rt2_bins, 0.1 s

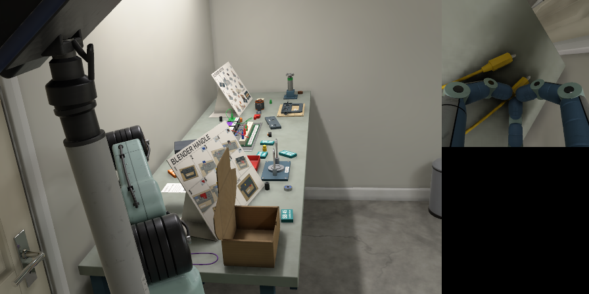R 324 -442 868, 13 59 -80, 93 21 30, 6, tips 0 -13 132, 8 5 130, -9 6 132. Base. Camera -327 702 1629, 22 -91 -34, -98 -20 -9

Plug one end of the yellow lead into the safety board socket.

0 128 128 130 128 128 128 255 128 128 128 128 128 128 128 128 128 128 128 128
